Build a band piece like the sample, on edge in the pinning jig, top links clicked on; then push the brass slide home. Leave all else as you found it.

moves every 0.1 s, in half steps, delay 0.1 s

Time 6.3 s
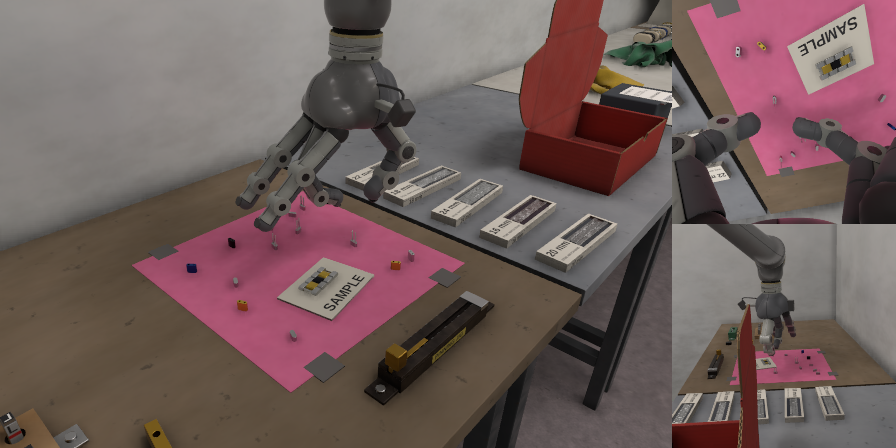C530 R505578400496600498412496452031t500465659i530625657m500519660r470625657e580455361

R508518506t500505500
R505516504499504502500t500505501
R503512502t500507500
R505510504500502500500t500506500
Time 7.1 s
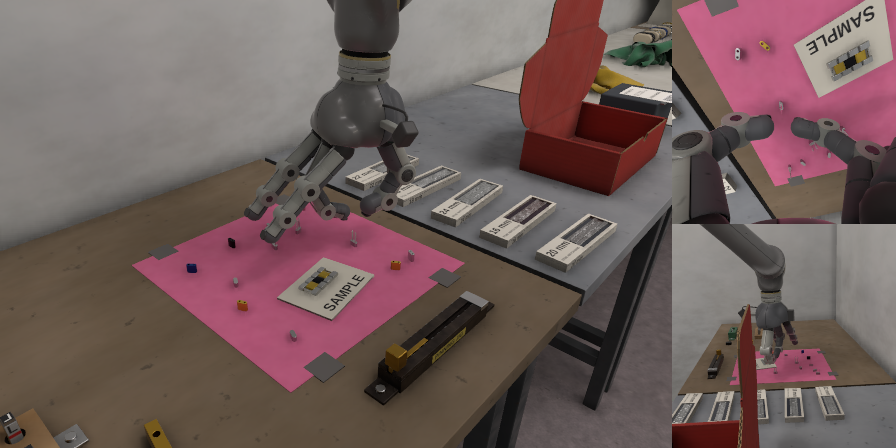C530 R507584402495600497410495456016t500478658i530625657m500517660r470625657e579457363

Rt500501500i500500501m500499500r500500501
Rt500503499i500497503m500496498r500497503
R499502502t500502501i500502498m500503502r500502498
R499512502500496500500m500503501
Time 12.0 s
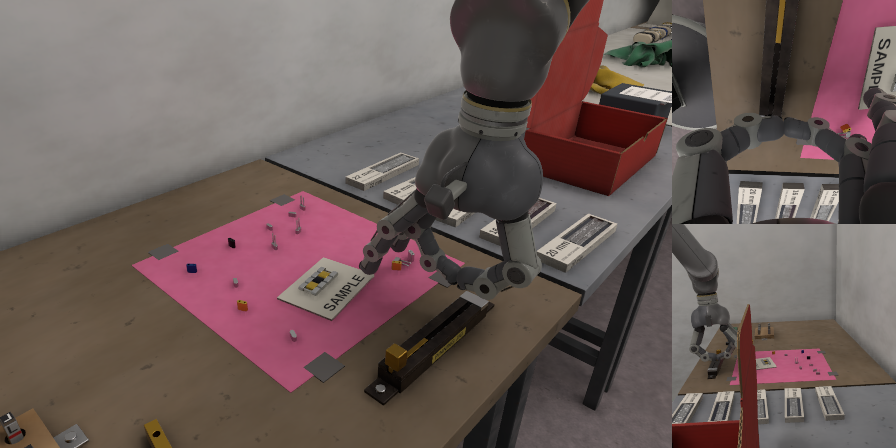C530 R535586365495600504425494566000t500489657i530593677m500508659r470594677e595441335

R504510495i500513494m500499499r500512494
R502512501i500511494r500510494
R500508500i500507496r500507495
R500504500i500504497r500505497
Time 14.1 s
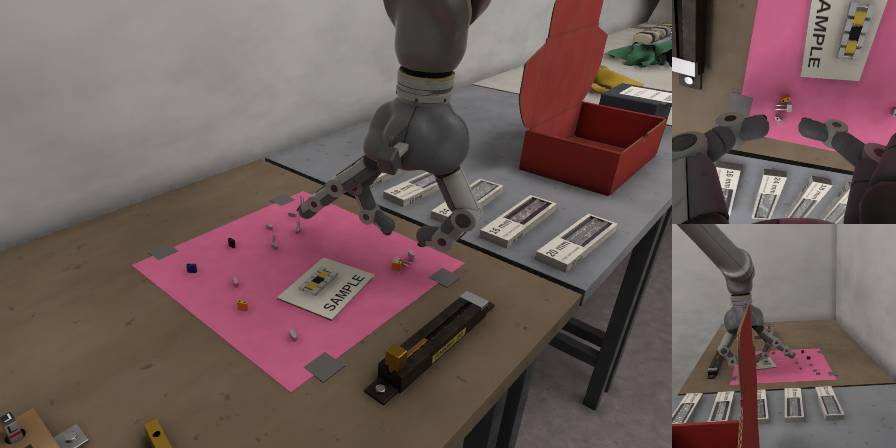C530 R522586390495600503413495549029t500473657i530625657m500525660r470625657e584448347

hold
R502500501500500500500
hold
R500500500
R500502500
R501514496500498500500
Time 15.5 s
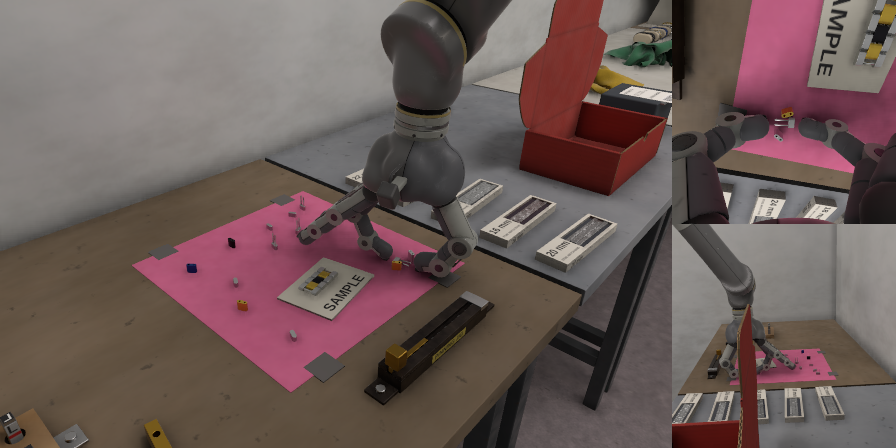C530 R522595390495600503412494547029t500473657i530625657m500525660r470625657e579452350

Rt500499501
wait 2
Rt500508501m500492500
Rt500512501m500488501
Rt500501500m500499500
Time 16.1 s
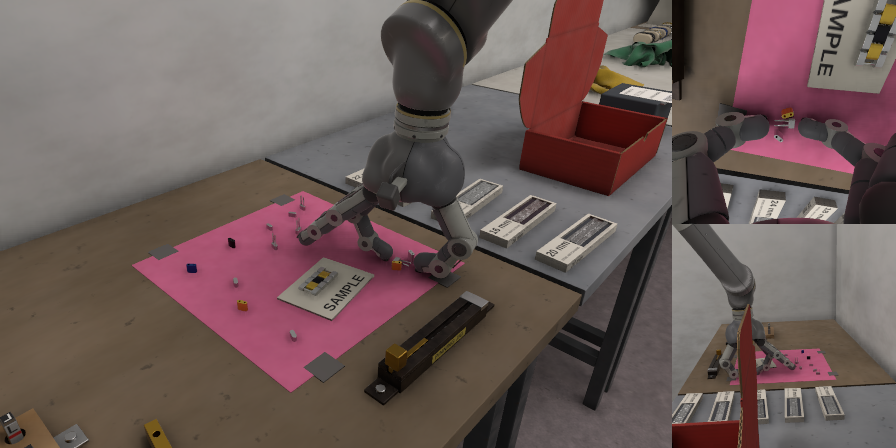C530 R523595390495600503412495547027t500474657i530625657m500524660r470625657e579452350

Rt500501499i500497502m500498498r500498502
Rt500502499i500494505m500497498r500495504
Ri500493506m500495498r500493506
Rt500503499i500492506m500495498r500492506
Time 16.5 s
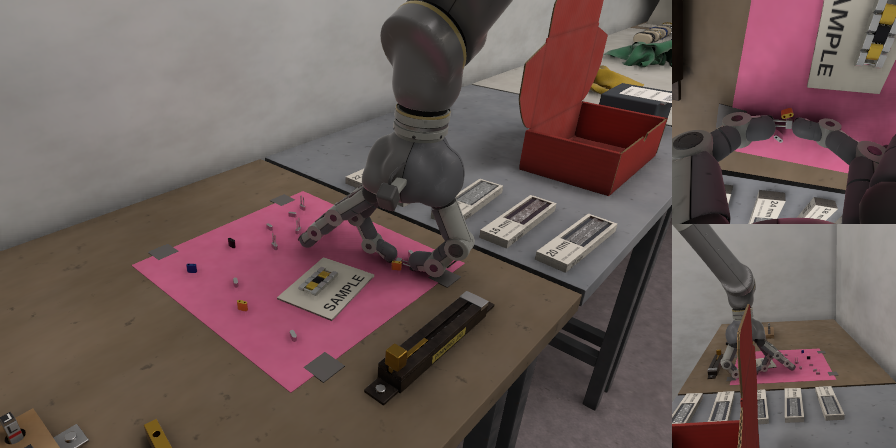C530 R522595390495600503412494547015t500479657i530622659m500518659r470623659e579452350

Ri500492506m500497499r500492506
Ri500492506r500493505
Ri500493505r500494504
R500498500i500496503
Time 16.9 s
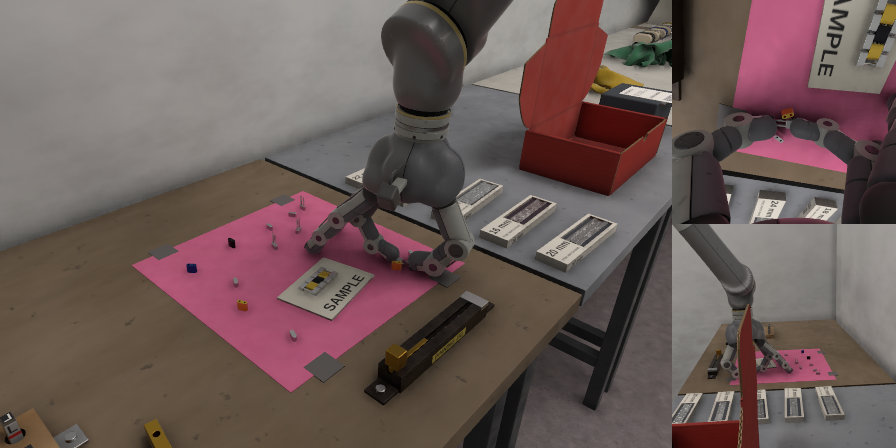C530 R523595390495600503412494547013t500480657i530613667m500516659r470613666e579452350

R502492501i500498501r500496502
R502484501
R500478500
R498470499i500499501
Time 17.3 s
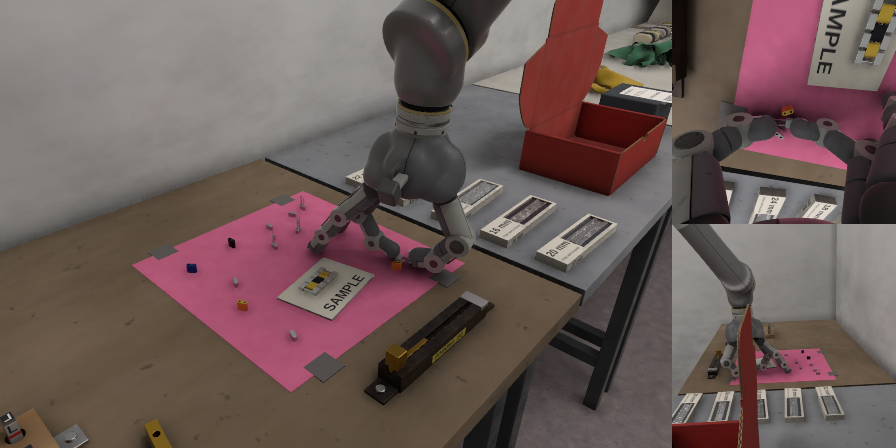C530 R523593390495600503412494548012t500480657i530609669m500516659r470608669e580451349

R500464500
R500470500
R500486500i500500499
hold
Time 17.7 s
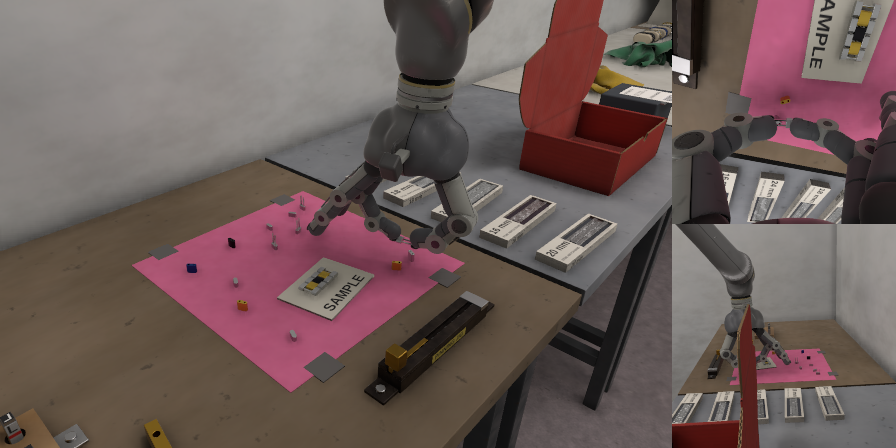C530 R523587390495600503412494547012t500480657i530608670m500516659r470608669e584448348

Ri500500499
hold
Ri500505497r500505497
hold
Ri500505496r500505496
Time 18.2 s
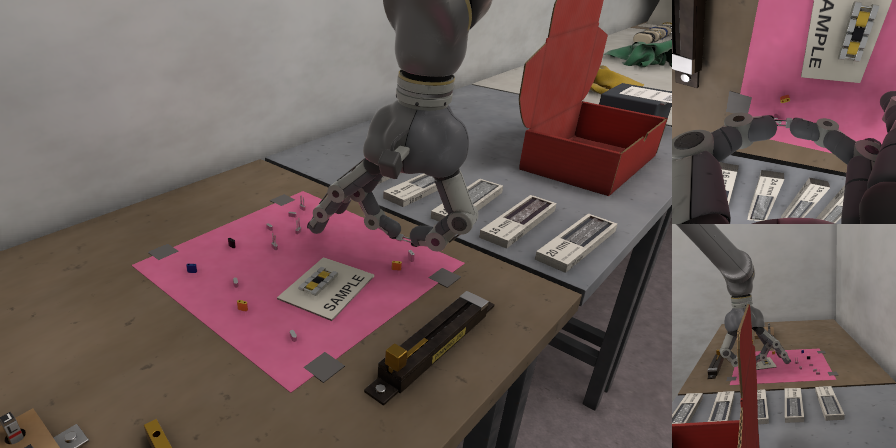C530 R522586390495600503412494547012t500480657i530609668m500516659r470609669e584448348

Ri500505496r500505496
Ri500505496r500505496
Ri500505496r500505496
Ri500504497r500505496
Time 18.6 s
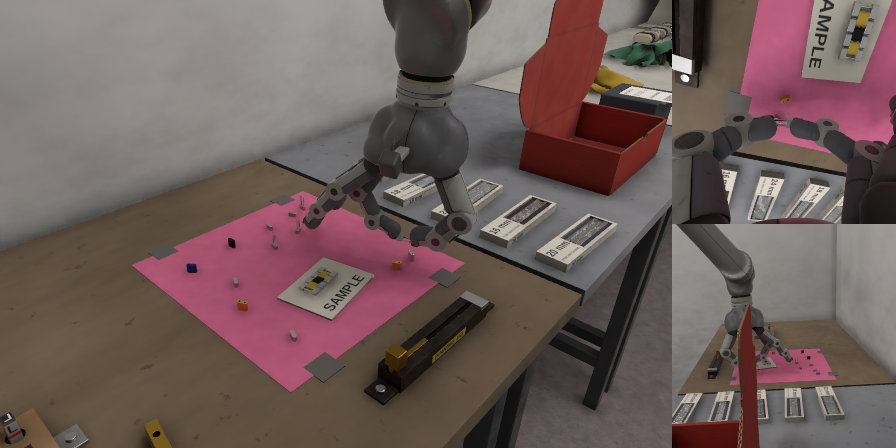C530 R522586390495600503412494547012t500480657i530616663m500516659r470615664e584448348

hold
hold
hold
R499498502500496500500
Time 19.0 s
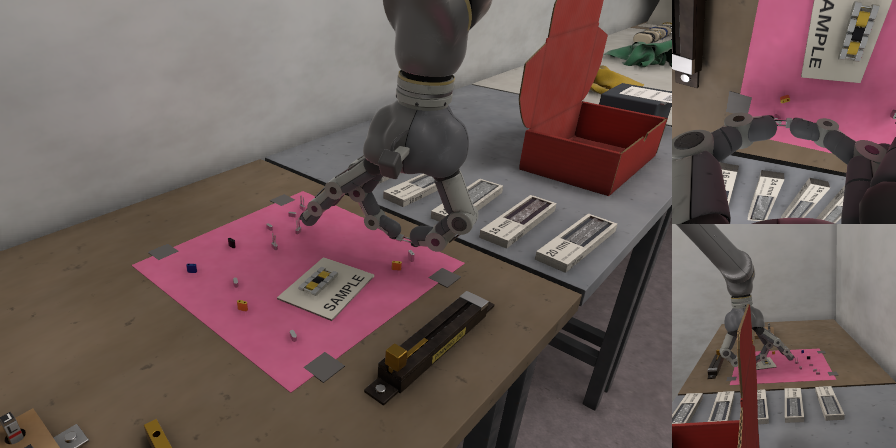C530 R523586390495600503412494547012t500480657i530619661m500516659r470620660e584448348

R493494505500490500500
R486492512500480500500
R478494518500466500500
R469498529500454500500
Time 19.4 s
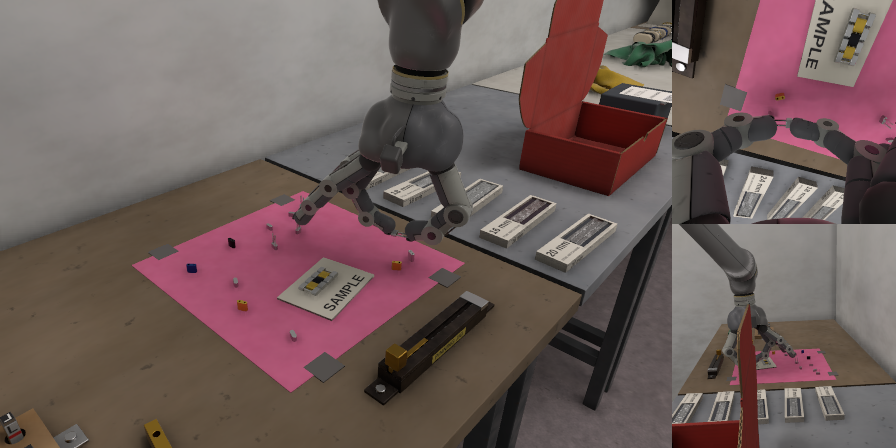C530 R520585392495600503407494536012t500480657i530619661m500516659r470620660e584449349

R464500533499446502500
R461502536499442502500
R461504536500442500500
R460506535500442500500
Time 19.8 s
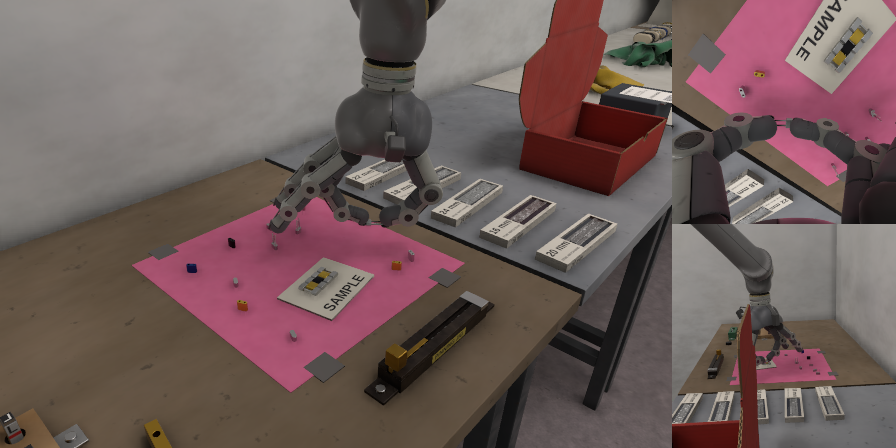C530 R512585399494600500400494495012t500480657i530619661m500516659r470620660e581453357

R461508533500442500500
R465508531500448500500
R469508529500454503500
R475510521500464503500
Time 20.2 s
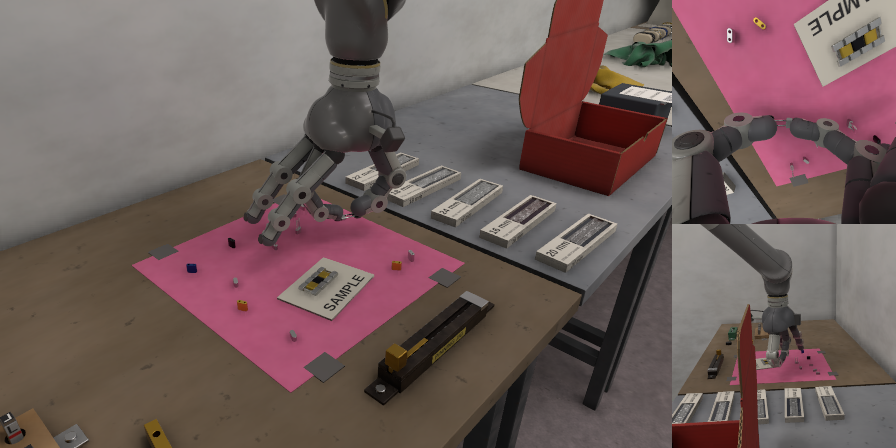C530 R504587406496600497411495454012t500480657i530619661m500516659r470620660e577460367

R483510515500474500500
R491508508500484500500
R495508503
R499516502502498501500
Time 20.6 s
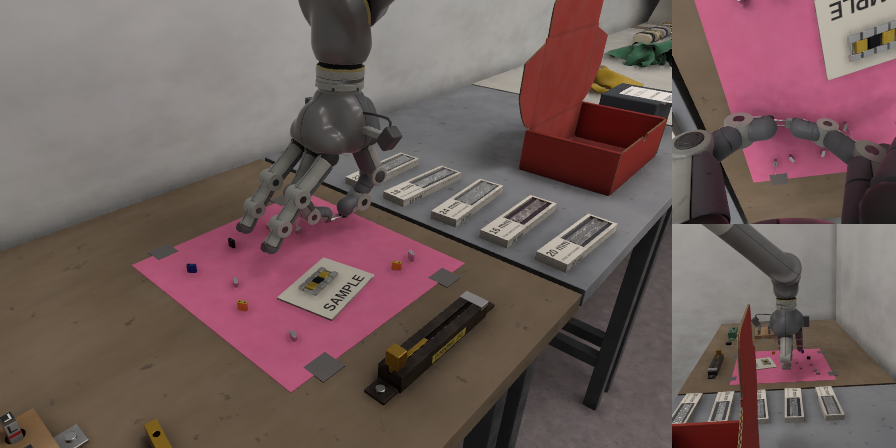C530 R501589409496600496421494439012t500480657i530619661m500516659r470620660e575465371

R500526500
R500526500e488510499
R500518500
R501510498
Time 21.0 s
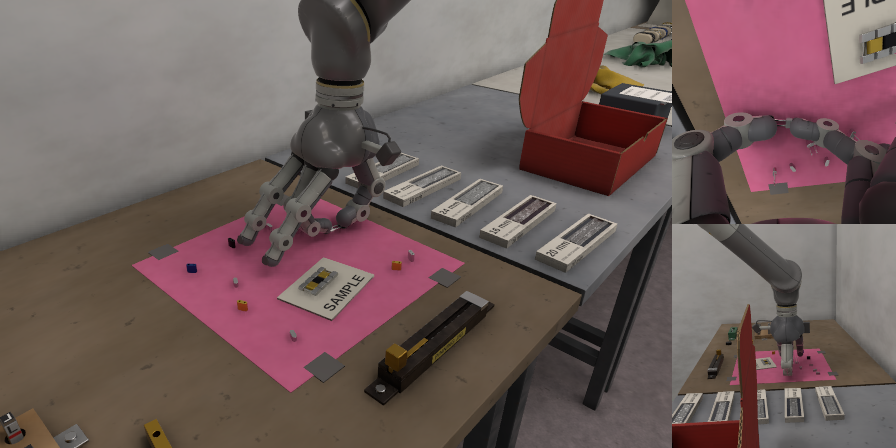C530 R500594410496600497421494439012t500480657i530619661m500516659r470620660e573467372

R500506500
hold
hold
hold
Rt500501499m500499499
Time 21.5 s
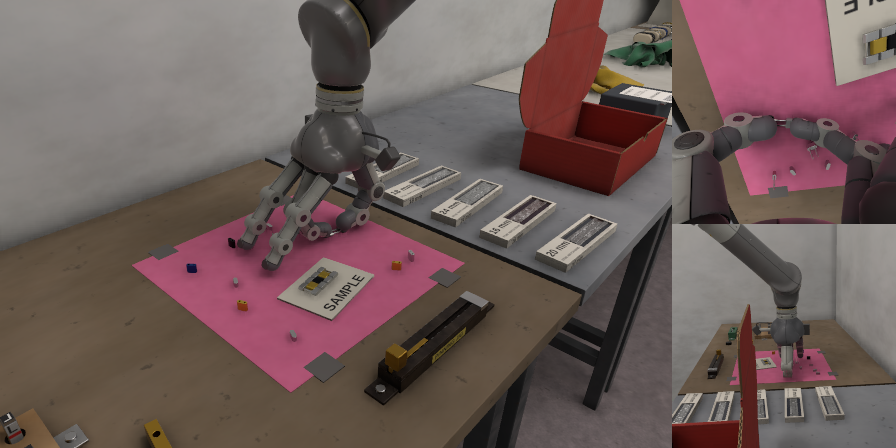C530 R500595409495600497421494439012t500480657i530619661m500516659r470620660e573468372

Rt500499500m500499500
Rt500498500m500502500
Rt500498500m500503500
Rt500498500
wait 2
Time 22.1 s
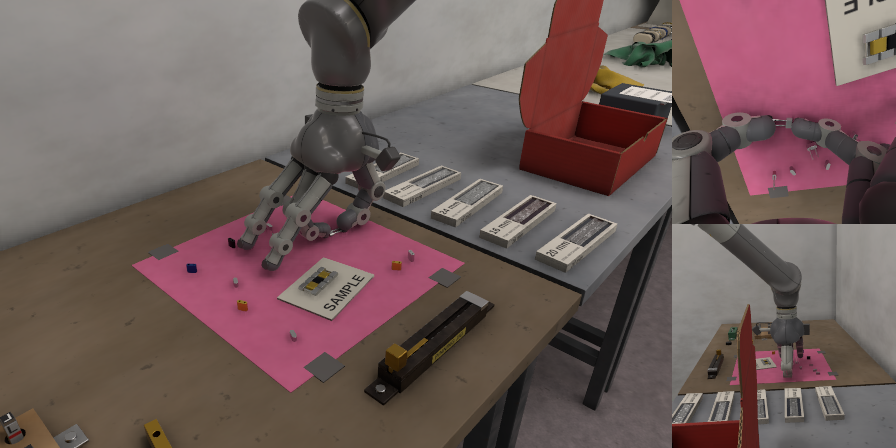C530 R500595409495600497421494439017t500478657i530619661m500519659r470620660e573468372

hold
R503498500
R503490500
R500484500i500502499r500502499
R500480500t500499501i500503498m500501501r500503498
R500480500498502499500i500503498r500503498
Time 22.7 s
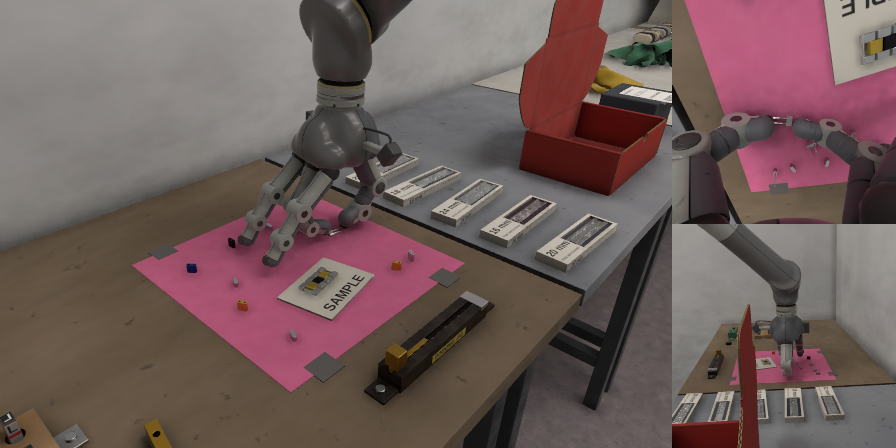C530 R501593409495600497421494439018t500478657i530620660m500519659r470621660e573467372

R500482500498504499500i500503498r500502498
R499486502495514496500
R497488500489526494500r500501499
R496490502485538493500
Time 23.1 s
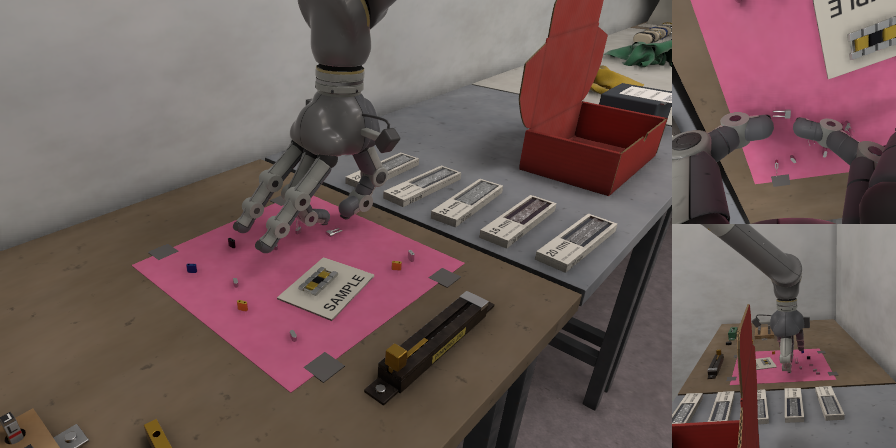C530 R501589409496600495418494443019t500477658i530625657m500520660r470623657e574466371

R498490503481548492500
R498490503477554494500
R499492502475556496500
R499492502476556499500
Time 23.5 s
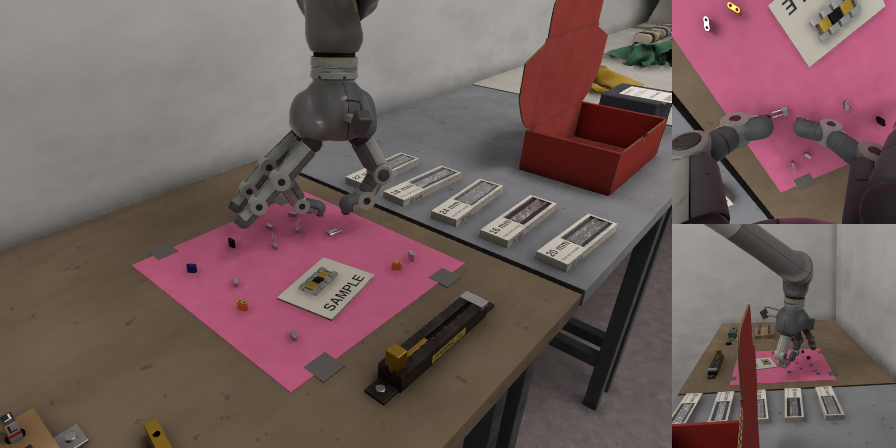C530 R500587410498598482403493476020t500477658i530625657m500520660r470625657e572470374

R499494502474554500500
R500496503475554503500
R500498503475556509500
R502498501479556511500
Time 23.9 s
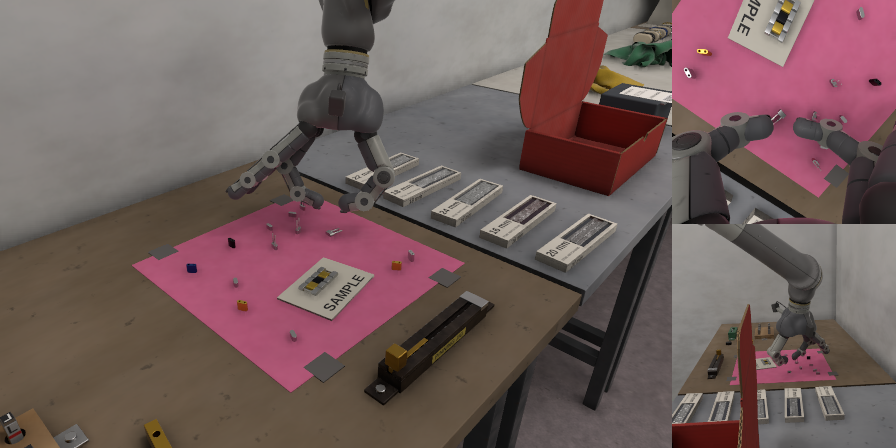C530 R499586410487593467402493520020t500477658i530625657m500520660r470624657e575471380

R503498500479554511500
R503500500479552514500
R503502500483548515500e532478505
R503502500489540514500
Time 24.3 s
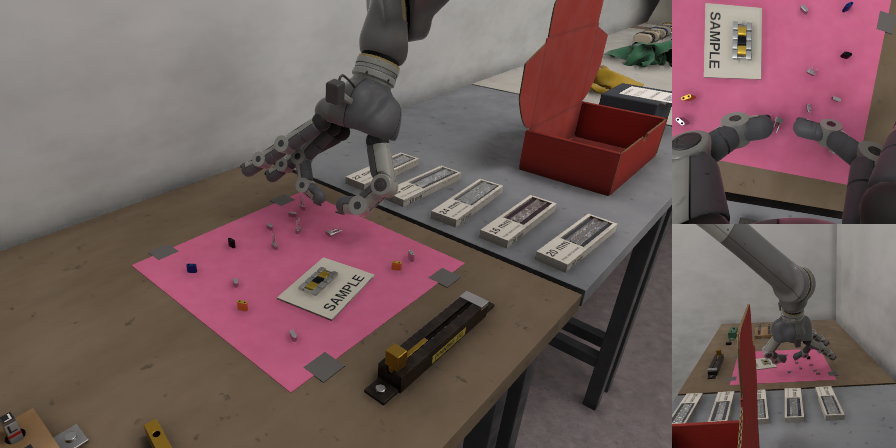C530 R499585410464585462420492560020t500477658i530625657m500520660r470624657e583467383

R501504498491530511500
R501504498495520506500
R500506500498510503500
hold
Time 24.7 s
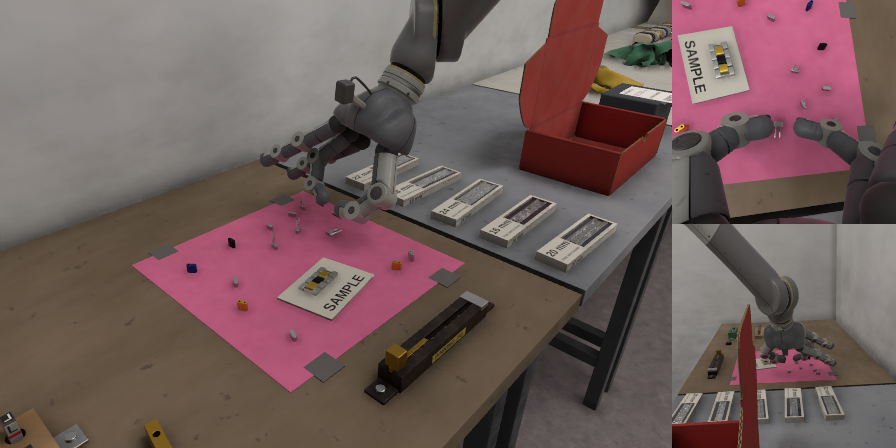C530 R499586410448579467438492578020t500477658i530625657m500520660r470624657e587463383

hold
hold
R501500498
hold
R501506498500502500500
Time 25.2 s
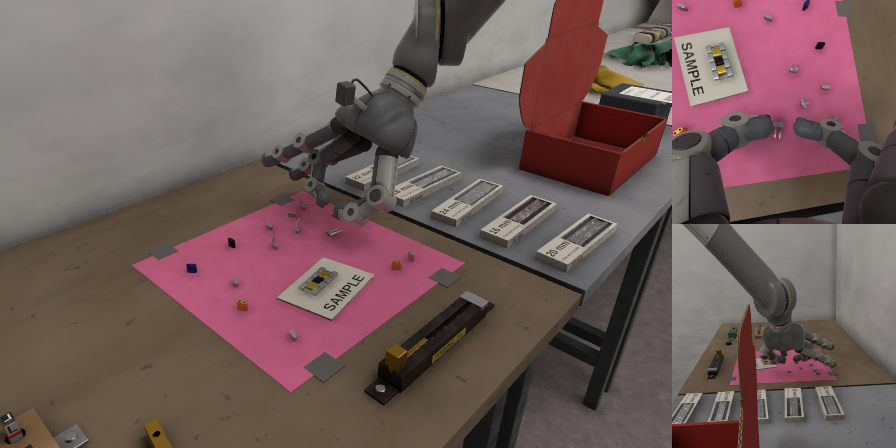C530 R499586409447579468439492579020t500477658i530625657m500520660r470624657e588463384

R501514498500508500500
R501522498500508500500
R501526498
R501526498
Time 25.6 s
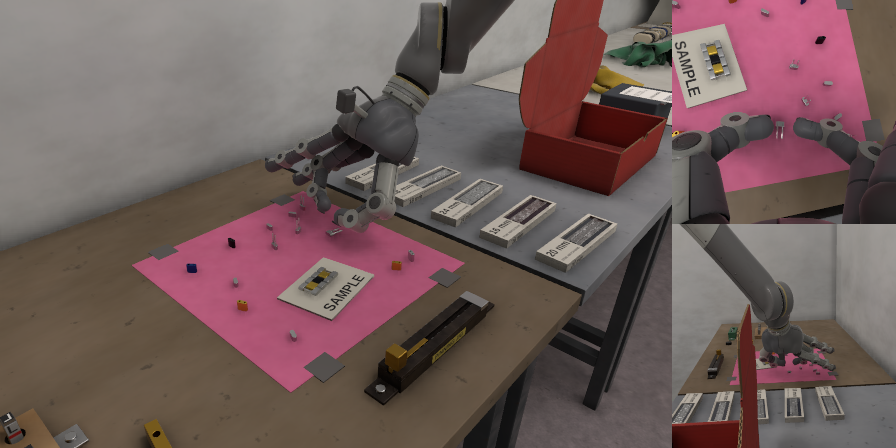C530 R499589409446579470442492581020t500477658i530625657m500520660r470624657e587464384

R500520500
R502514501
R502508501
Rr500498502
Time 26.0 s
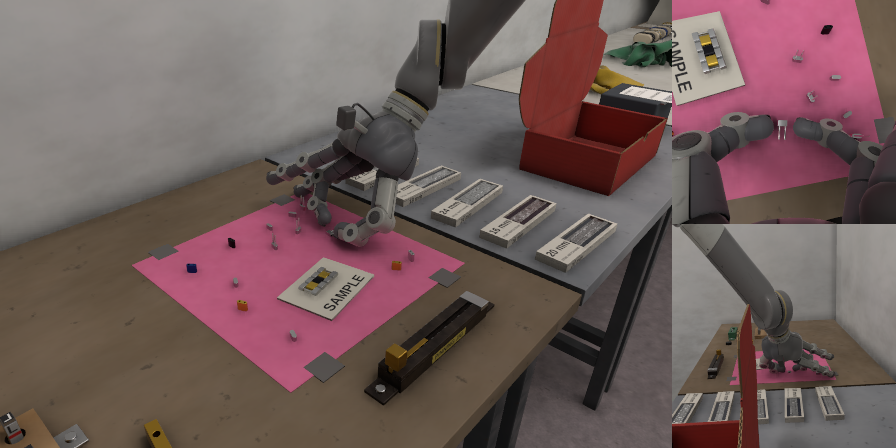C530 R499594409446579470442491581020t500477658i530625657m500520660r470625656e586466386

hold
hold
Rt500505500m500496500r500500501
hold
Rm500496500
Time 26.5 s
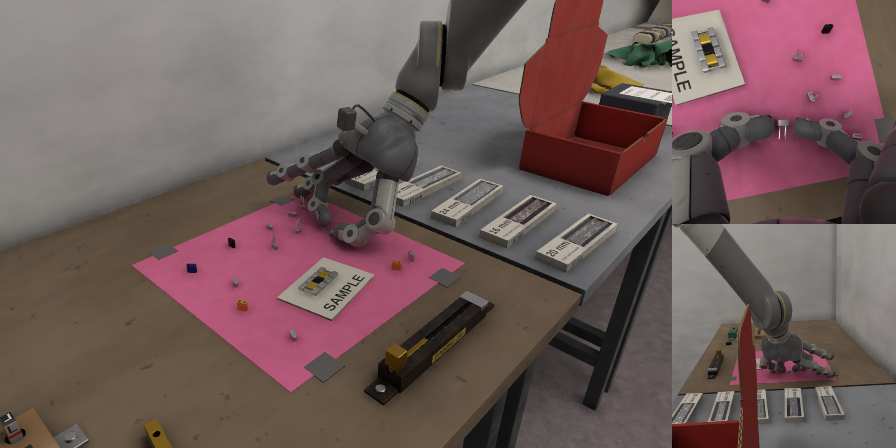C530 R499594409446579470442491581016t500479658i530625657m500518660r470625657e587466386

Rt500504500m500496500
Rm500496500
Rt500503500m500496500
Rt500504500m500496500
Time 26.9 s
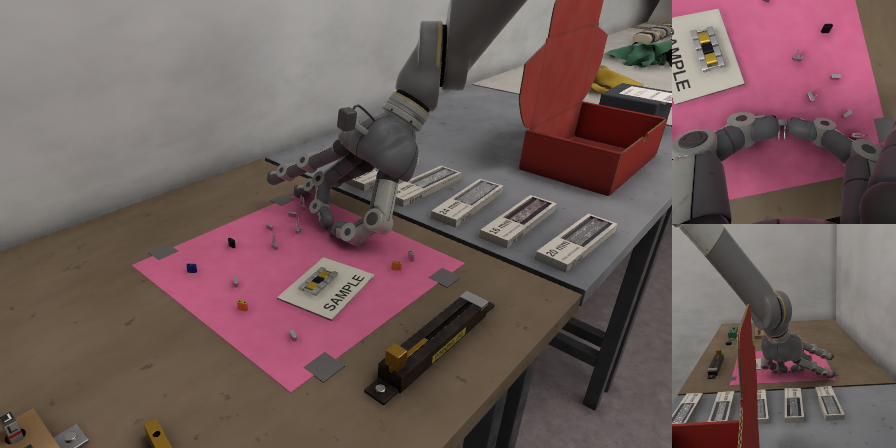C530 R499594409446579471442491581007t500483658i530625657m500513660r470624657e587466386

R500502500t500504500m500496500
Rt500500499m500499499
Rt500502498i500498502m500495497r500498501
Rt500504497i500494505m500492495r500494505
Rt500505497i500491508m500491495r500490508
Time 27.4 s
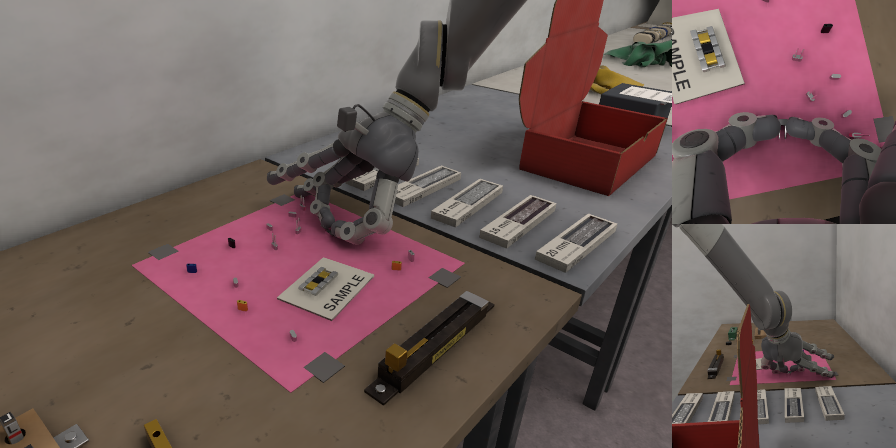C530 R499594409446579470442491581005t500484658i530624658m500512660r470624658e587466386

Rt500505498i500492507m500493497r500489509
Ri500492506r500489508
R501504496496500499500t500504498i500492506r500490508
R501500496t500505498m500494498
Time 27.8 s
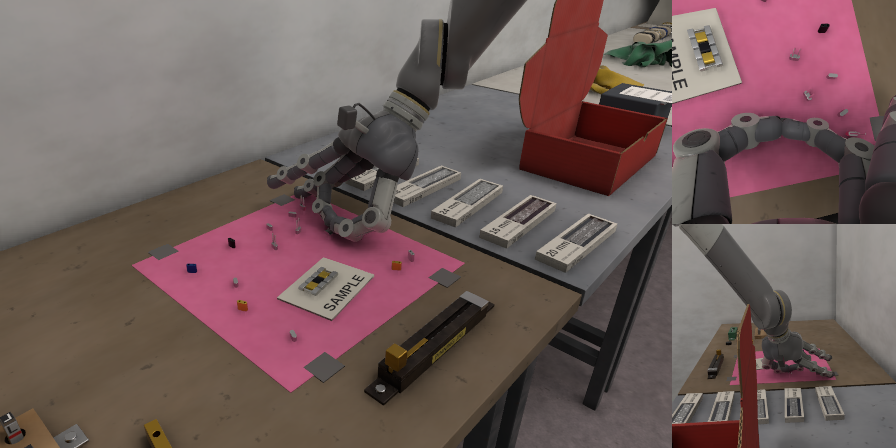C530 R499594410445579472443489581000t500487656i530614666m500506657r470619662e587466386

R501492496r500492506
R501490496i500499500r500490507
Rt500502500i500496502m500498500r500491506
R500498500t500501500i500501499m500500501
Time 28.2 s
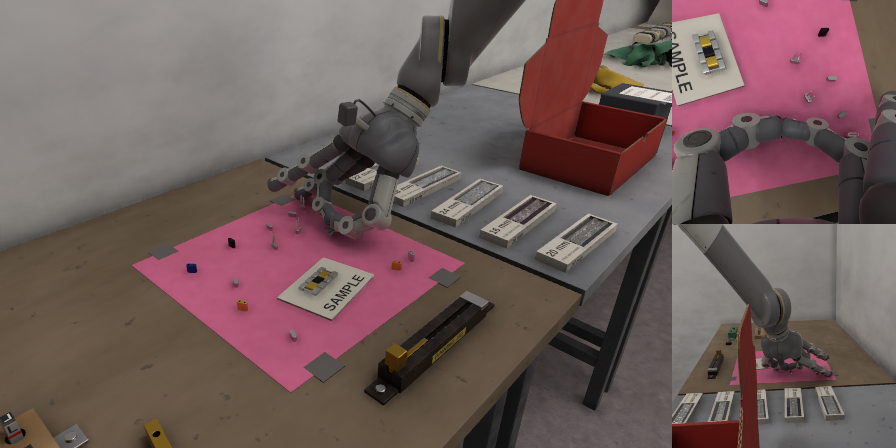C530 R499592409445579471443490581000t500488657i530608670m500506658r470613666e587465385

Rt500501500i500500499r500496502
R500500500503502500500t500500499i500502499m500501500r500498501
R500498500508508499500t500496500i500507495m500506501r500504497
R501494498507510498500t500491501i500515489m500511501r500512491
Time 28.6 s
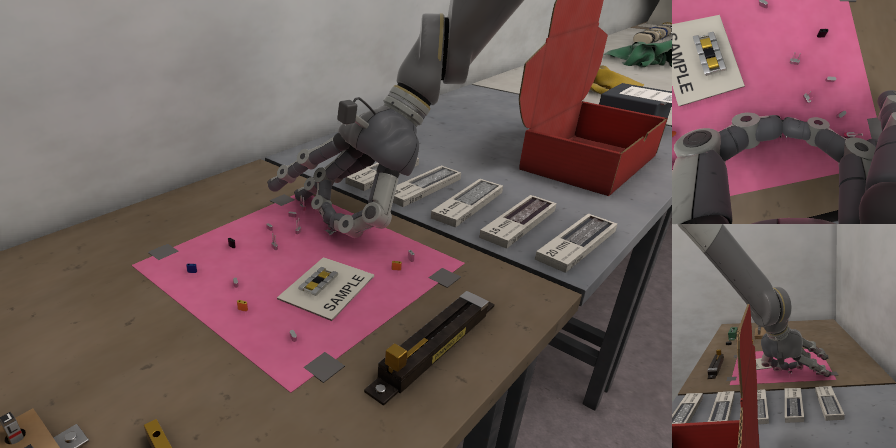C530 R499592409445579472443489581000t500487658i530607670m500508659r470610668e587465385

Rt500490500m500512501r500514489
Rt500493500i500511491
R499500502t500497500m500504500
hold
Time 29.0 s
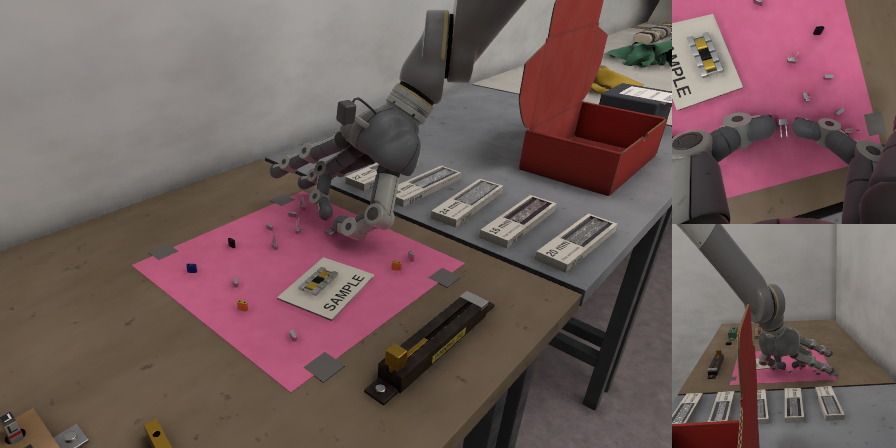C530 R499591409445580477447487584018t500478658i530622660m500519660r470623658e588462383

hold
hold
R498506503502486501500t500503500m500499500
R495514503502474501500t500505499i500498502m500496498r500497502
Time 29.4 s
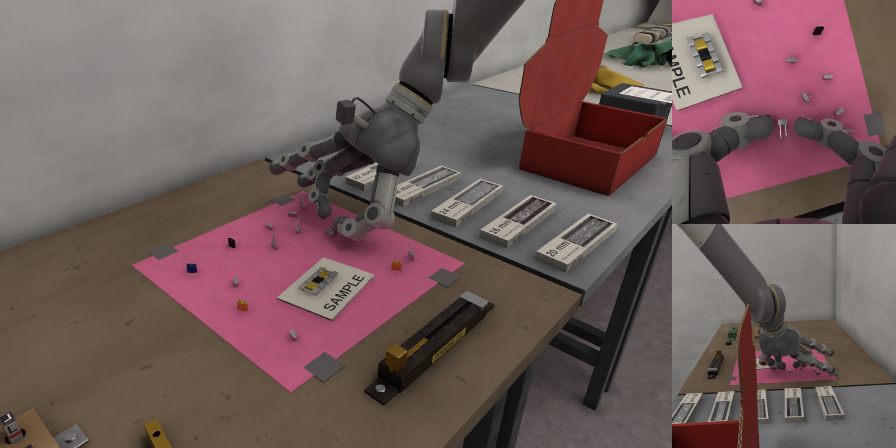C530 R499591409445580476445487583020t500477658i530624657m500521660r470625657e588462383

R498516503500482500500t500502499i500501500m500499499r500499500
R500512500t500503499i500497503m500496498r500498502
R501506498t500504498i500494505m500493497r500495504
R500504500500500500500t500505498i500490508m500492497r500492506
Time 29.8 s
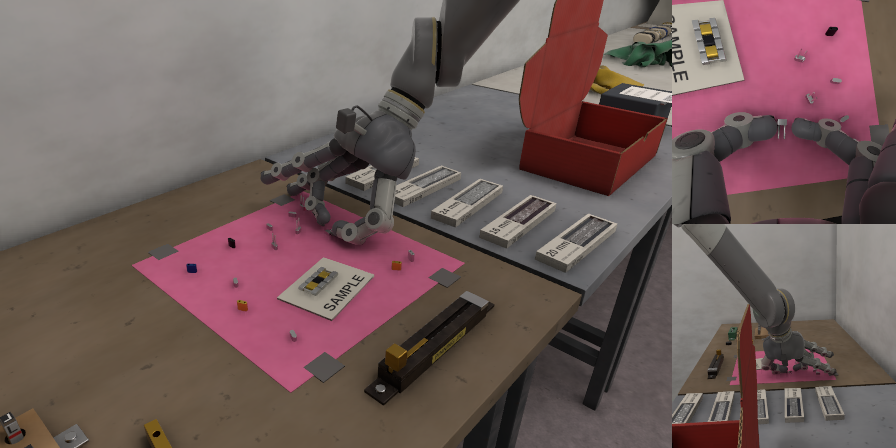C530 R499594410448580470436487576013t500481657i530623659m500517658r470623658e586467386

Ri500492507r500492506
R500502500t500497502i500507494m500505503r500503497
Ri500509492r500505496
Rt500495503r500505496
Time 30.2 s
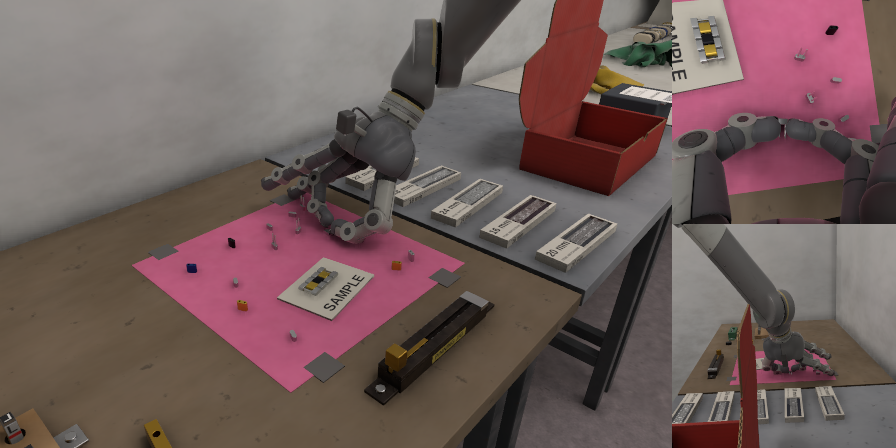C530 R499594410448580471436486576007t500484656i530620661m500514658r470619661e586467386

Rt500500502m500499501r500505496
Rt500504502m500496501r500503498
hold
Rt500503501m500495500
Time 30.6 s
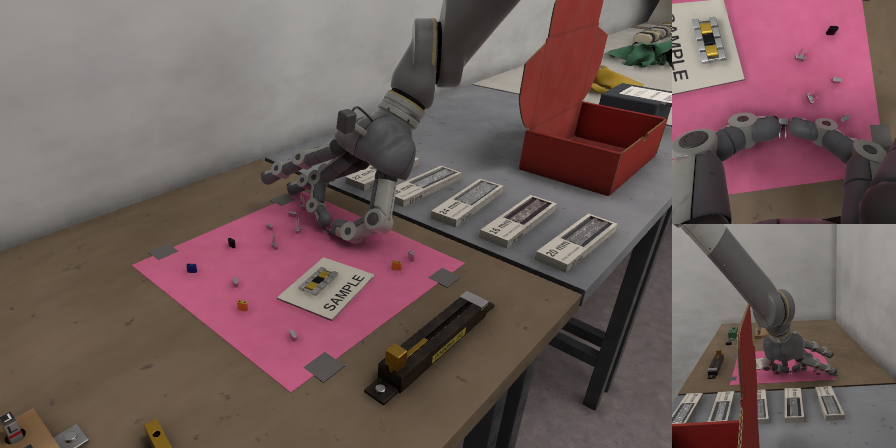C530 R499594410448580470436487576006t500485657i530624657m500515660r470626656e586467386

Rt500503501m500495500r500499501
Rt500500499i500499501m500497498r500498501
Rt500501499i500496504m500495497r500496503
Ri500494505m500495496r500495505
Rt500503499i500492506m500494497r500493505
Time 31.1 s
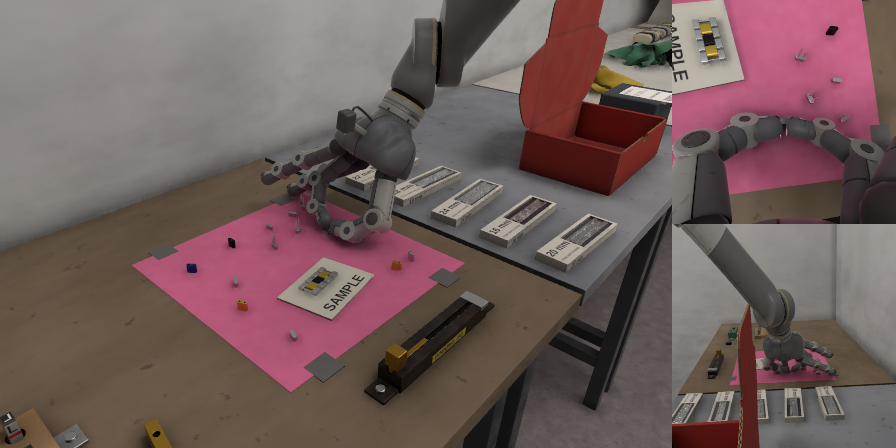C530 R499594410448580470436487576004t500486657i530623659m500513660r470622659e586467386

R500500500i500492506r500492506
R500492500i500494505r500492506
R500480500i500494504m500495498
R500468500t500503498i500492505m500494497r500493505
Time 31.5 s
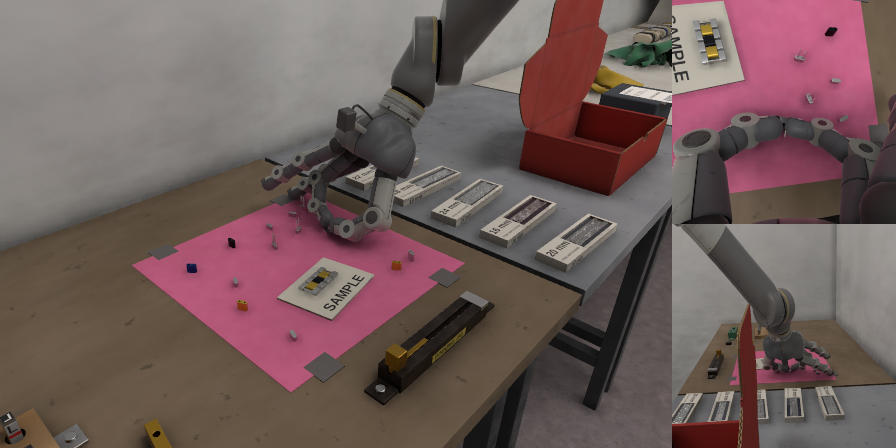C530 R499593410448580471436487576001t500486657i530614666m500511659r470614665e586466386

R500460500t500503499i500492505m500495498r500492505
R498458499t500502499i500492505m500496498r500492505
R498472499r500493504
hold
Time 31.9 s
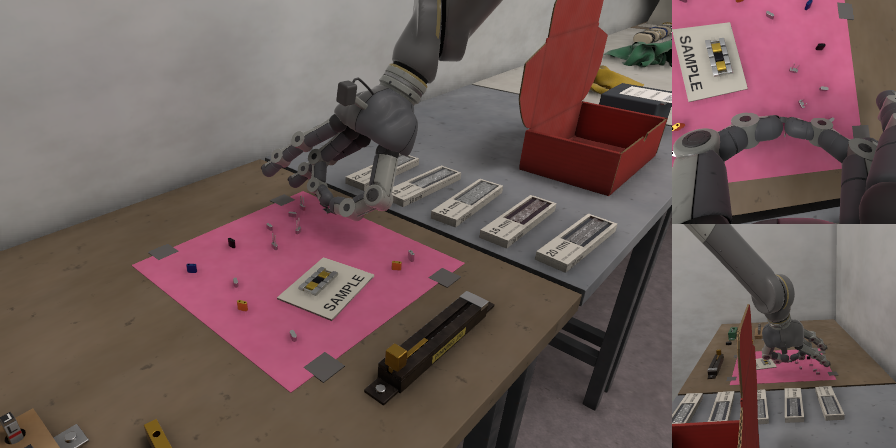C530 R499585410448580471437487576001t500486658i530604672m500511660r470605671e588462382

hold
R500500500
Ri500505497r500505497
Ri500506496r500506496
Ri500506496r500506496
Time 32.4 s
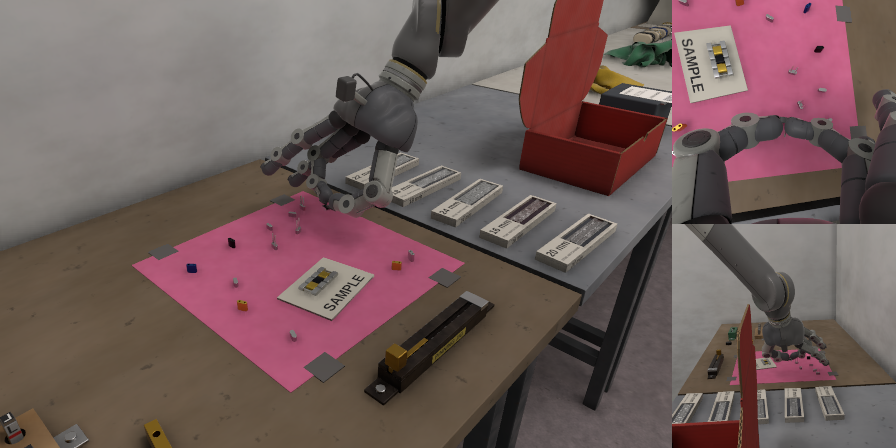C530 R499584410448580471436487576001t500486658i530603672m500511660r470603672e588461382

Ri500506496r500506496
Ri500506496r500506496
Ri500506496r500506496
Ri500506496r500506496
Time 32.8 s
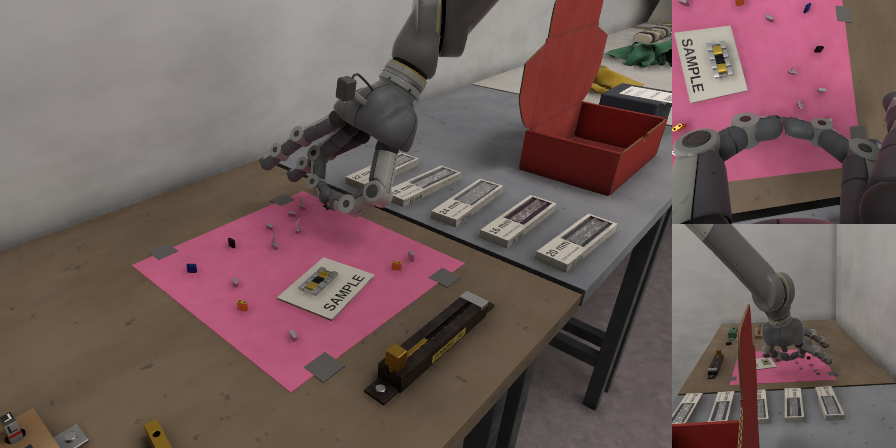C530 R499584410448580470436487576001t500486658i530611667m500511660r470611667e588461382

Ri500506496r500506496
hold
hold
R502496501502500497500
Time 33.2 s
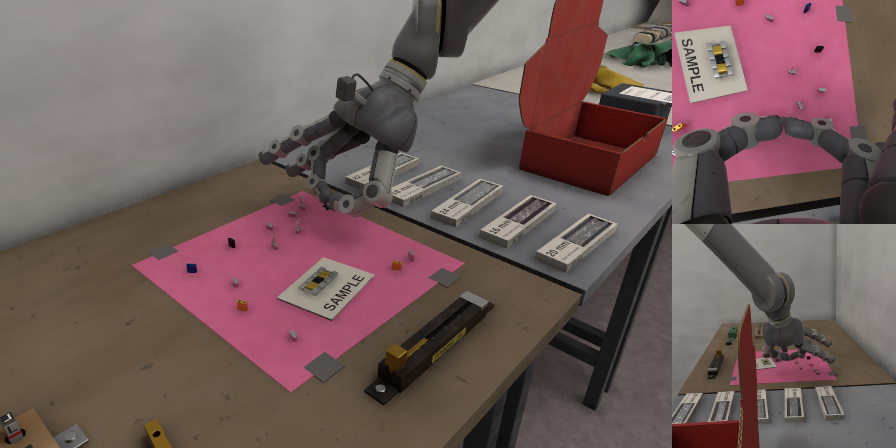C530 R499584410448580470436487576001t500486658i530618662m500511660r470618662e588461382

R502494501506502492500
R502492497513506480500
R504494495522510469500
R502494494529512464500e460482418
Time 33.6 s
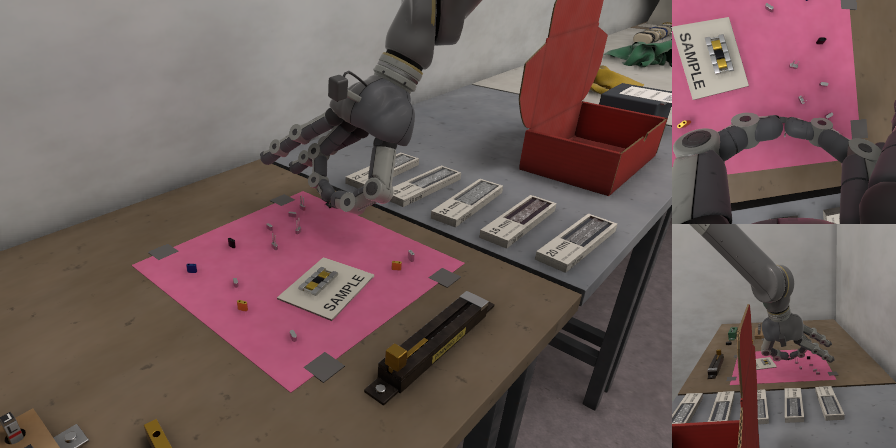C530 R500583410456587478437488577001t500486658i530619662m500511660r470618662e586459377

R502498494531514458500e458492421
R502500497533514455500e450506425
R502502497533514452500e441522430
R502506497534516450500e430540434
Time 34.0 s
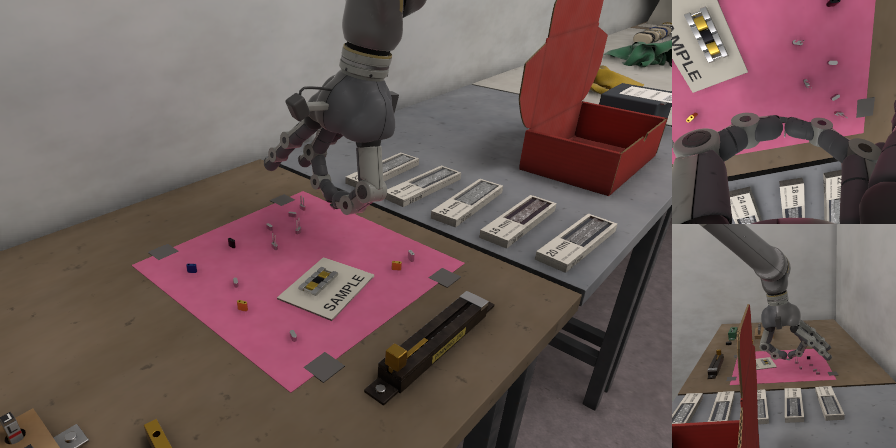C530 R501583409484599502442489581001t500486657i530619662m500511660r470618662e577457360

R503510500536516444500
R502512497537516443500
R501512496535514446500
R502512497527512453500
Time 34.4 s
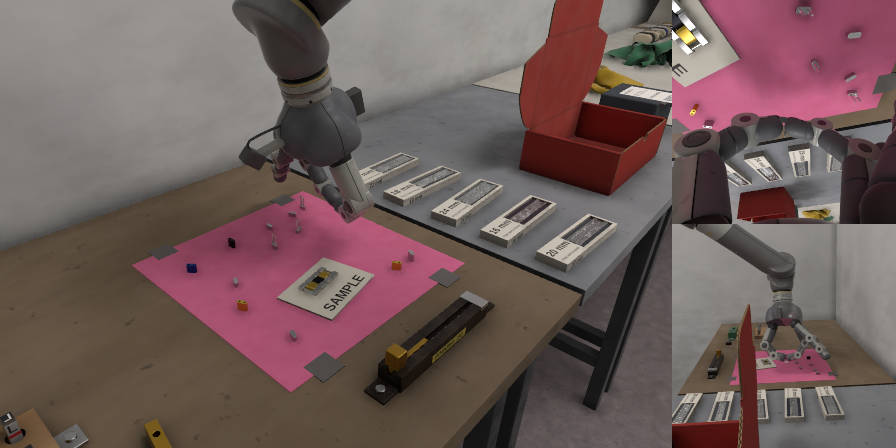C530 R503585409525593526448490585001t500486658i530619662m500511660r470618662e560470346

R503514500520510462500
R503514500514506473500
R503512500510502485500
R501512498505502494500
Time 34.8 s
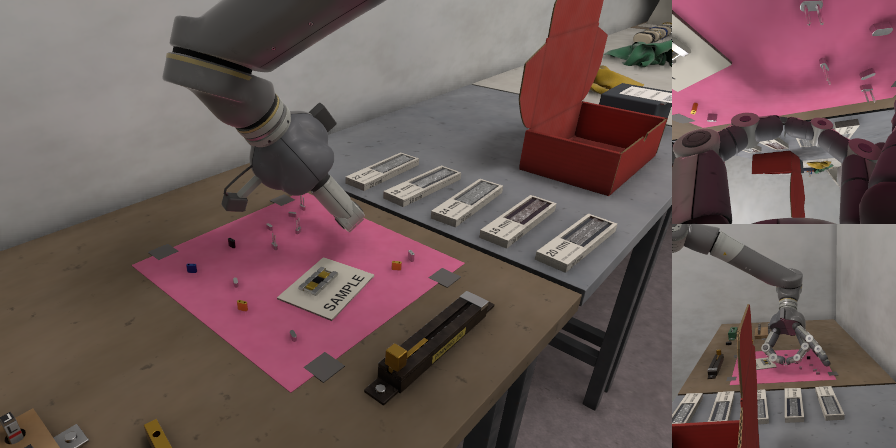C530 R504588409549580535452491587001t500486658i530619662m500511660r470618662e548489340

R501520498
R500526500
R500524500
R500518500
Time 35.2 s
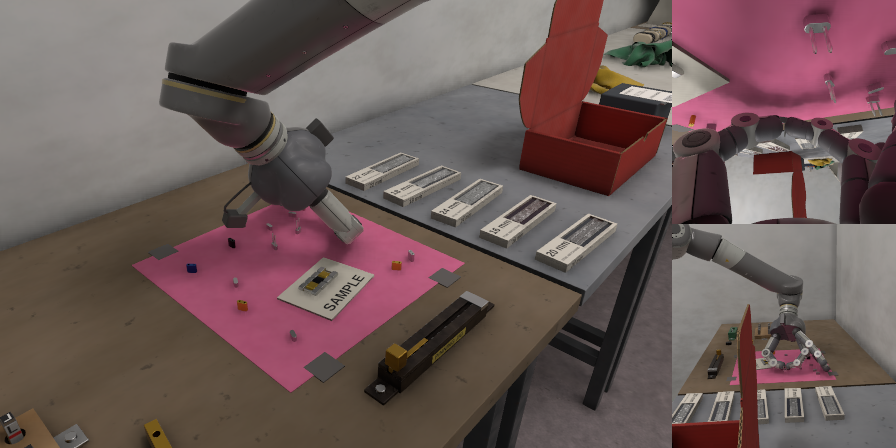C530 R504592409550579536452490587001t500486658i530619662m500511660r470618662e546494340

R502510501
R500506500i500506495r500506495
R500506500
Ri500506495r500506495
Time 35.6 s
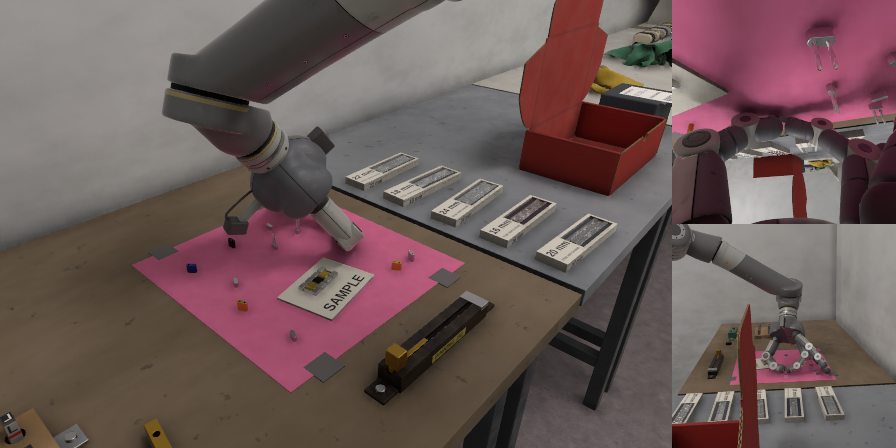C530 R504594409550579537452490587000t500487657i530622659m500510659r470622660e546495340

Ri500503497r500504497
Ri500502498
R500498500t500495501i500499501m500507502r500499501
R502494501t500491502i500501499m500511502
